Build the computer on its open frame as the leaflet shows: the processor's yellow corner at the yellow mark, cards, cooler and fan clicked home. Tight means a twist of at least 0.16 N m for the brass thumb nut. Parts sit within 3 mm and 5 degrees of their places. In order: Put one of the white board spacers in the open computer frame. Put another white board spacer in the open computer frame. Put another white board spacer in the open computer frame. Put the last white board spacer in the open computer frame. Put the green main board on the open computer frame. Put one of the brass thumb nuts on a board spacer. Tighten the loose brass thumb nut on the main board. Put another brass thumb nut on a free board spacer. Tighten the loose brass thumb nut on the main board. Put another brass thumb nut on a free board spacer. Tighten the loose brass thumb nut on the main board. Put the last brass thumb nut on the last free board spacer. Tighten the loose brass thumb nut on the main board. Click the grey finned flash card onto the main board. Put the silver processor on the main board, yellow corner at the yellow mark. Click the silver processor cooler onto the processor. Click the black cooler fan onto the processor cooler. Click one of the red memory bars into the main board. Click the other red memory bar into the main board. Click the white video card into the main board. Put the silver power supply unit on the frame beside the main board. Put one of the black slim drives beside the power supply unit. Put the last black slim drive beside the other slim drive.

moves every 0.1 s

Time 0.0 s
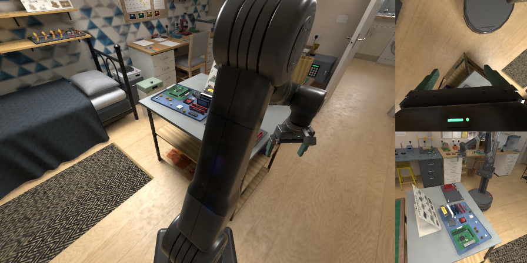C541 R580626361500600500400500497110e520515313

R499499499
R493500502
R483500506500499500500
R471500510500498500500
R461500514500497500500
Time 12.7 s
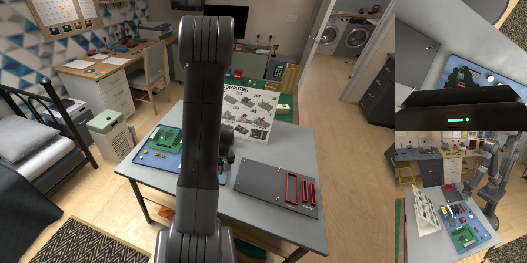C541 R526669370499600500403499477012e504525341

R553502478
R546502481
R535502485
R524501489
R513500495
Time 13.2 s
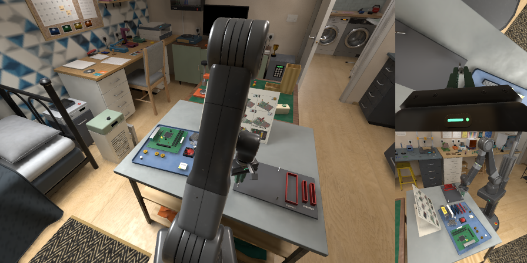C541 R545670362499600500403499477012e518526339

hold
hold
hold
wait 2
R498500500
hold
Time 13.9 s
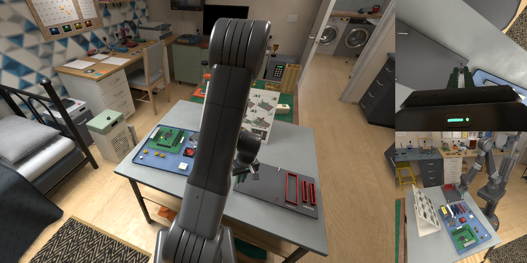C541 R546670362500600500403500477012e519526339

hold
hold
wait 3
R500507500
R500515500
R500514501
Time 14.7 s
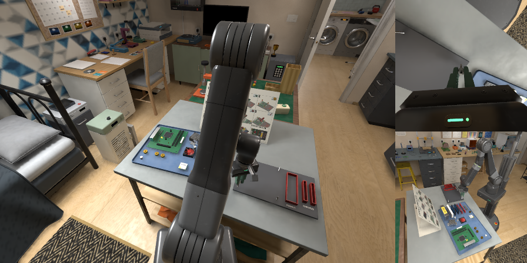C541 R546673363500600500403500477012e520528342

R499509500
R499510499
R499513499
R500513500
R500512499
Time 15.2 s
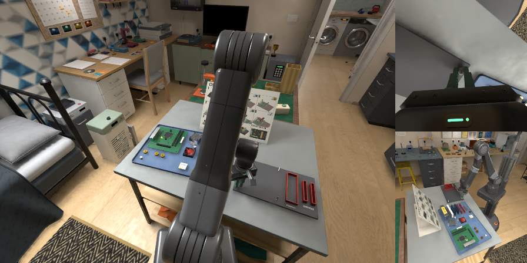C541 R546680363500600500403500477012e522533348

R500507499
hold
hold
R499499499500500500514
hold
hold
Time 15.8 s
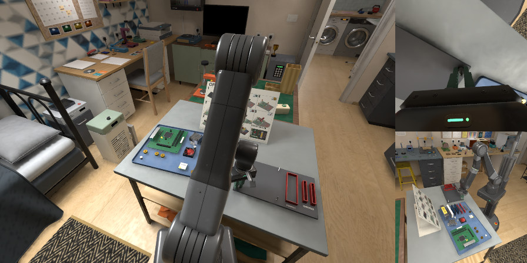C541 R546682363500600500403500477012e523534350

hold
hold
hold
R500490500
R498479500
R490472502
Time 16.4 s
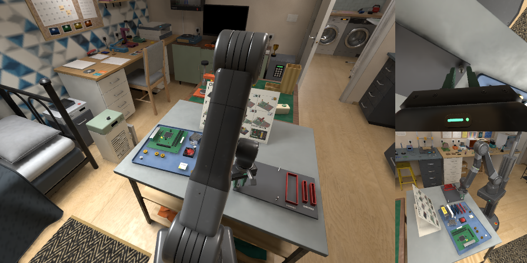C541 R546679363500600500403500477026e521531346

R480472506
R464481512
R450492517
R444497520
R443498520
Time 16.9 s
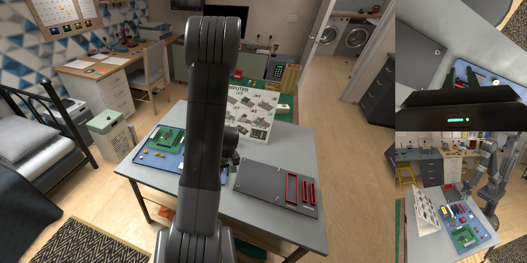C541 R528669369500600500403500477026e505525341

R442498520
R442499520
R443499520
R443498520
R442498520
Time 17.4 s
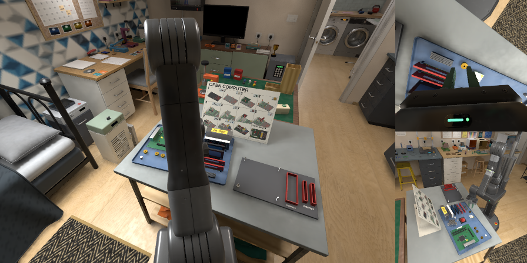C541 R497668381501600500403500477026e486526342

R442498520
R443498521
R443499521
R443499520
R443498520
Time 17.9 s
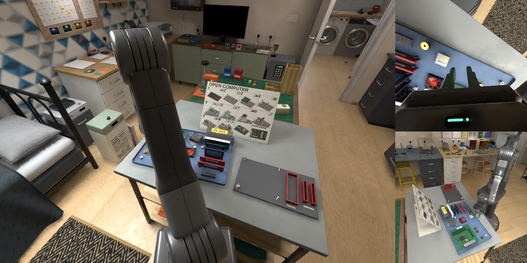C541 R463667393500600500403500477026e469531343

R444498520
R444499520
R445499520
R448502518
R459513514
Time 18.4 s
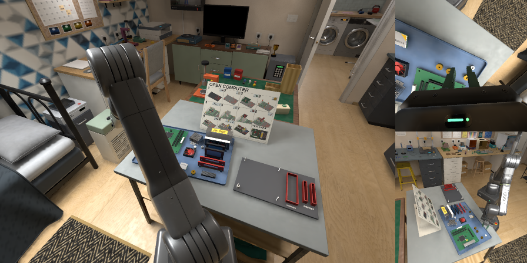C541 R432667404500600500403500477026e454540346

R472523509
R486524505
R496520501
R501511500
R501503499
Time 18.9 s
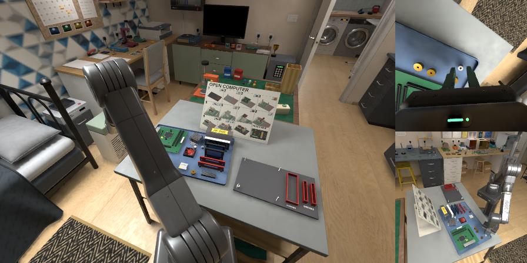C541 R425678407500600500403500477026e447549351

hold
hold
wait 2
R502499499
hold
R502499499
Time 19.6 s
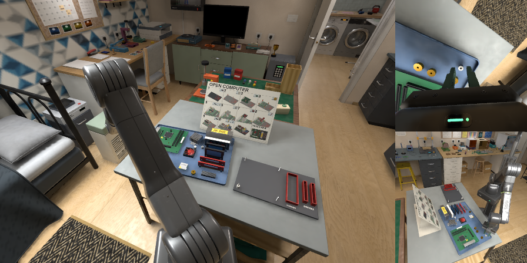C541 R425678407500600500403500477026e447549351

hold
hold
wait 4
R501506500
R501513500
R501513500
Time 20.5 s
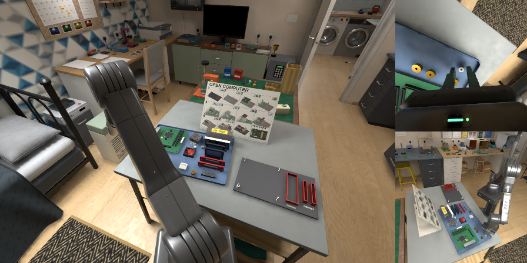C541 R425681407500600500403500477026e447551353

R501509499
R501504499
hold
hold
R500499499500499500474
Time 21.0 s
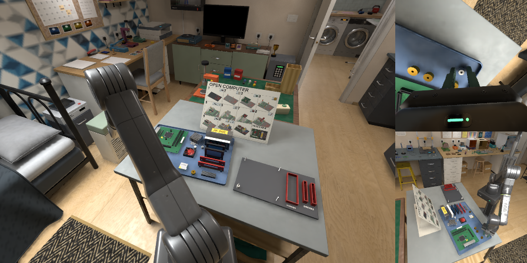C541 R425684407500600500403500477026e446552354

hold
R501499499500500500500
hold
hold
hold
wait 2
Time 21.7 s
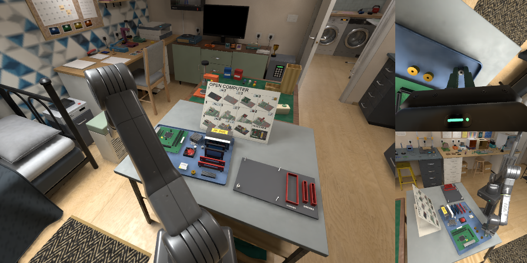C541 R425684407500600500403500476012e446552353

R501489500
R502478499
R509469498
R520468497
R537477495
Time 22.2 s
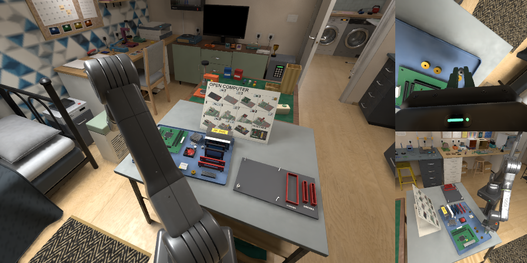C541 R429672407500600500403500476012e451544349

R553489493
R560497493
R561499492
R561499492
R561499492
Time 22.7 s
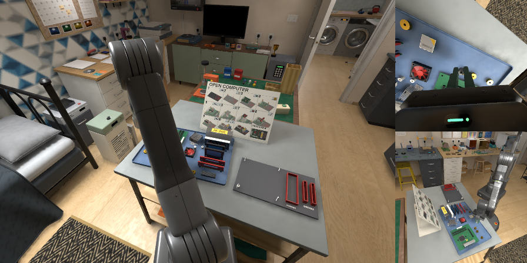C541 R460670403499600500403499476012e468536349

R561499492
R561499492
R561499492
R561500492
R561500492
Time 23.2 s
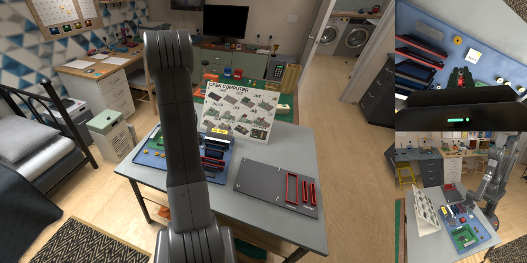C541 R489670399499600500403499476012e486532351

R561499492
R561499492
R561499492
R560500492
R560500493
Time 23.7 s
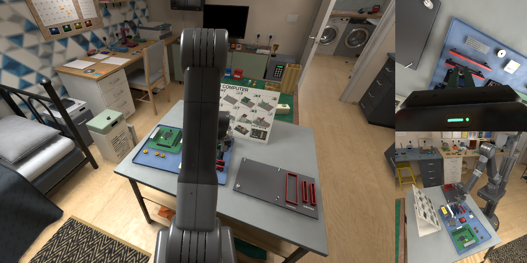C541 R526670395499600500403499476012e505532351

R561500493
R561499493
R560499492
R560499492
R560499493
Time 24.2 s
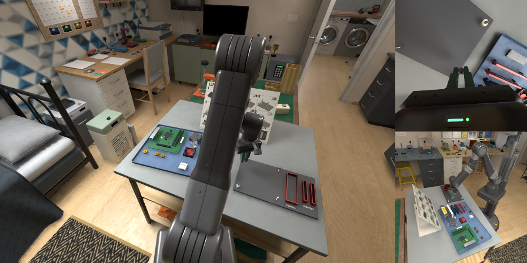C541 R559670391499600500403499476012e525535350

R560500493
R559500492
R557499492
R550499493
R541499494
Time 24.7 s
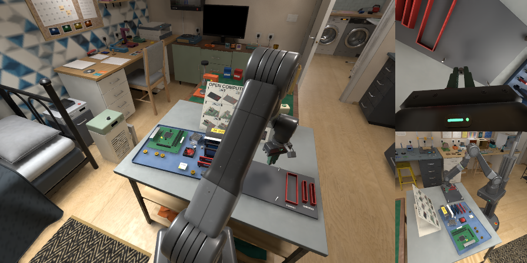C541 R590670387499600500403499476012e543542348

R531499496
R523500497
R512500498
hold
R499499499
